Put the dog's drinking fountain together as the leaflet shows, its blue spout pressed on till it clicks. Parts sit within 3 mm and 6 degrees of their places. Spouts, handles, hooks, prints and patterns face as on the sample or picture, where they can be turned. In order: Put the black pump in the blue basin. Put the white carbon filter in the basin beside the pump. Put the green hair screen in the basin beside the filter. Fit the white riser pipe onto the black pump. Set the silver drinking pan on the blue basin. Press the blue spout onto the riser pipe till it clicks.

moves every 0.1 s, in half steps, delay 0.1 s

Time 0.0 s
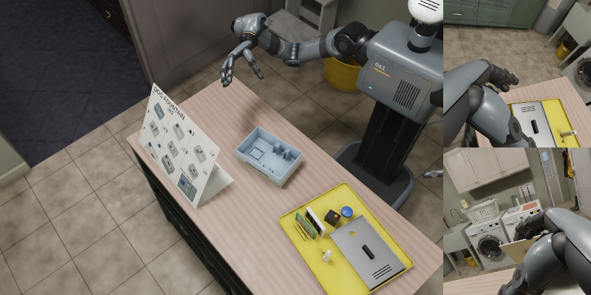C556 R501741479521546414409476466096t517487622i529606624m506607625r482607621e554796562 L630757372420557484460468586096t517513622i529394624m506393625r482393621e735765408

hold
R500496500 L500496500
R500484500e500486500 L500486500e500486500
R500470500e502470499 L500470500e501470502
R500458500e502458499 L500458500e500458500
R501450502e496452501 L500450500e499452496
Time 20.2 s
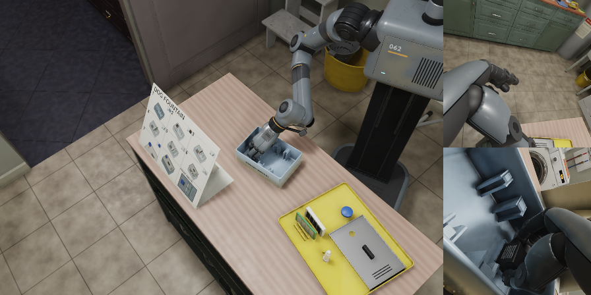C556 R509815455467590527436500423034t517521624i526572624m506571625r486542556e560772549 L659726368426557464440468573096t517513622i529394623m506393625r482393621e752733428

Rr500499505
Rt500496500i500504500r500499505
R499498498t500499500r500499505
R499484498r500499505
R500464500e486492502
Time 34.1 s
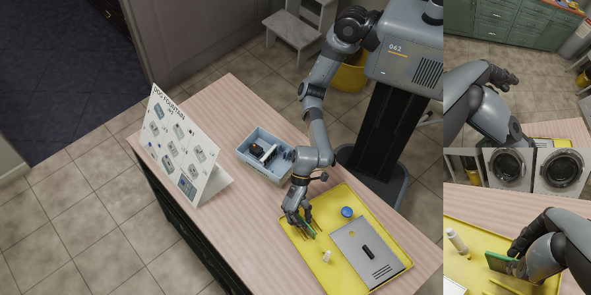C556 R544806376540581458418511444005t517535624i524555625m506556625r487540567e562784498 L659726368426557464440468573096t517513622i529394623m506393625r482393621e752733428

Rt502517494i499493497m500492496r500500497
R500498500i499492497r500500497
R500482500m500491496r500500497
R501462502m500492496r500500497
R499440509500506500500t501514495r500500497e489494499
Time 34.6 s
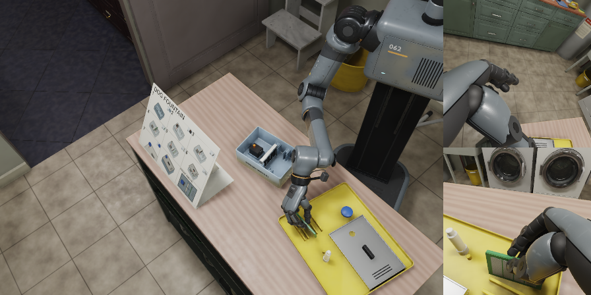C556 R544805376540581458418511444001t517538623i524556625m506555625r487540562e562784498 L659726368426557464440468573096t517513622i529394623m506393625r482393621e752733428

R496426522501514502500e492498502
R491424547501526502500i499491496r500501497
R488436569501540504500
R484452584499548504500
R483468593499554504500r500501499
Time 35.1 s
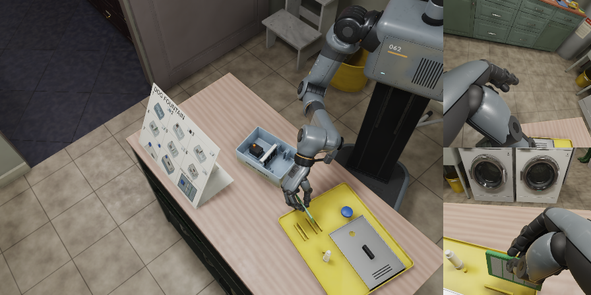C556 R542787386530582451409510461001t517538623i524556625m506555625r487541558e563785500 L659726368426557464440468573096t517513622i529394623m506393625r482393621e752734428

R482482598501558504500
R481492596502558506500e538510541
R481498596502558506500e535508539
R481502596502556506500e538506534
R481506596501556504500e538506530
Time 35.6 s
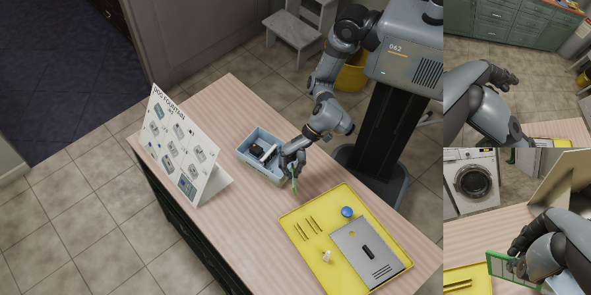C556 R535782412498582443401506512001t517538623i524556624m506555625r487542557e574789512 L659726368426557464440468573096t517513622i529394623m506393625r482393621e752733428

R483506593501558504500e535504525
R484508584501554504500
R484510572503544503500
R487514552503532503500
R492516534501522502500
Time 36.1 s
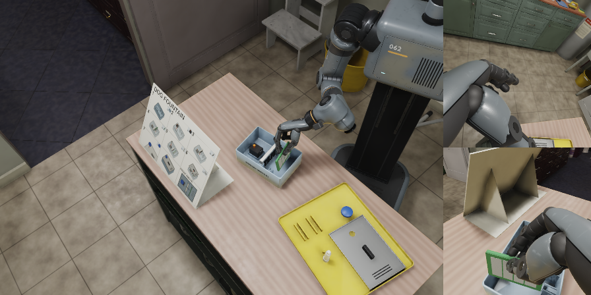C556 R529784435470582452418504557001t517538623i524556624m506555625r487542557e583790519 L659726368426557464440468573096t517513622i529394623m506393625r482393621e752733428

R497510518501512502500
hold
R500502500502500499500
hold
hold
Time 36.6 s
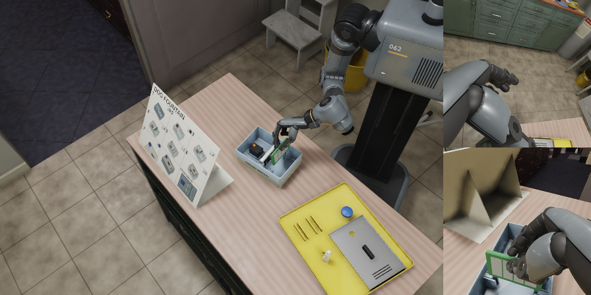C556 R528786440464582456424502566001t517538623i524556624m506555625r487542557e585790520 L659726368426557464440468573096t517513622i529394623m506393625r482393621e752733428

R500506500504500505500
R502514499505500511500
R502520499509500514500
R502522499509500514500
R502526499508500512500
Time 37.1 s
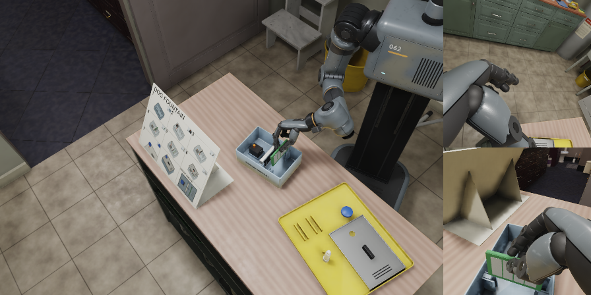C556 R528789440459581459425494565001t517538623i524556624m506555625r487542557e585789522 L659726368426557464440468573096t517513622i529394623m506393625r482393621e752734428

R500528500507500508500
R500524500504500505500e493496512
R500522500e495496512
R500522500e501498510
R501526502e503500510
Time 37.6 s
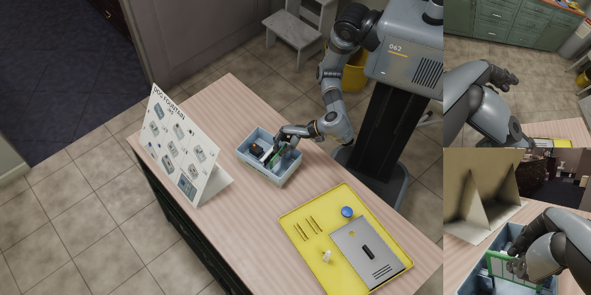C556 R528795440453580463426486565001t517538623i524556624m506555625r487542557e584788525 L659726368426557464440468573096t517513622i529394623m506393625r482393621e752733428

R501534502
R500542500
R500540500
R500534500
R500520500
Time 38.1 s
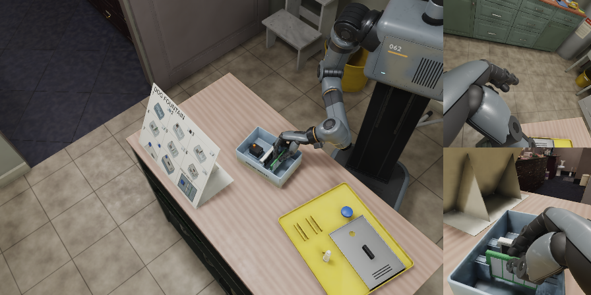C556 R528805440453580463426486565001t517538623i524556624m506555625r487542557e585788527 L659726368426557464440468573096t517513622i529394623m506393625r482393621e752733428

hold
hold
hold
Rt500510497i499493498m500494497
R499506502t500503499i500498499m500498499
Rt500499500i500501500m500501500
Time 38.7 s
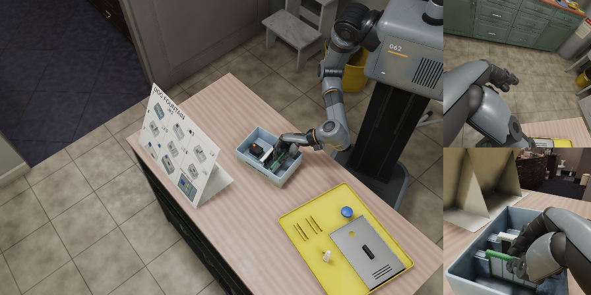C556 R528807440452580463426486565001t517538623i524556625m506555625r487542557e585788527 L659726368426557464440468573096t517513622i529394623m506393625r482393621e752733428

Rt500499500i500501500m500501500
Rt500498500i500502500m500502500
Rt500498500i500502500m500503500
R500500500t500495500i500505500m500507500r500499501
Rt499494500r500499505
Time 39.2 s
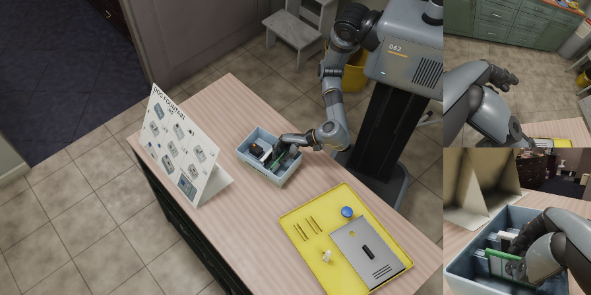C556 R528808440453580463425486565010t517534623i525560625m506560625r487542557e585788528 L659726368426557464440468573096t517513622i529394623m506393625r482393621e752733428

Rt499497500r500499505
R500498500r500499506
R499484498500498500500i500501500r500499505
R501466496t500499500i500502500m500503500
R506452479504488501500t500493500i501507500m500508500r500500502e481502485
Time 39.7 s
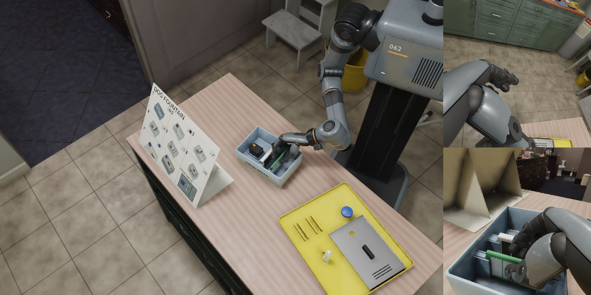C556 R528805440453580463425486565016t517530623i525563625m506563625r487540565e585788527 L659726368426557464440468573096t517513622i529394623m506393625r482393621e752733428

R513446454511474501500i501507500m500507500
R521454431517460501500
R526466415521452500500
R528478408521448500500
R530486407521446500500e454494453
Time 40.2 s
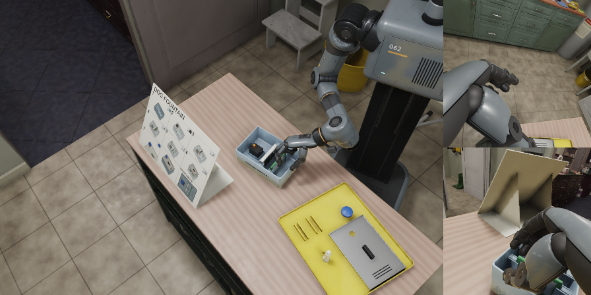C556 R534794423465585461409478535030t516524623i526570625m506571625r487540566e578789519 L659726368426557464440468573096t517513622i529394623m506393625r482393621e752733428

R529492405521444500500
R528496406520446498500
R528498406520446498500
R529498403521446500500
R529498403521446500500e461478435
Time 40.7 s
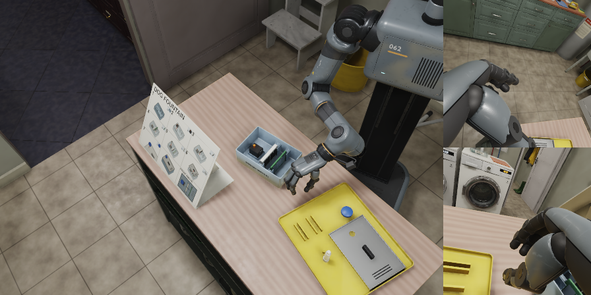C556 R543792398484593466405477481031t516524623i526570625m506571625r487540566e567787505 L659726368426557464440468573096t517513622i529394623m506393625r482393621e752733428

R529498403522444497500e460472431
R529500405520446498500
R529500405520446498500
R531500403520446498500
R531500403520446498500
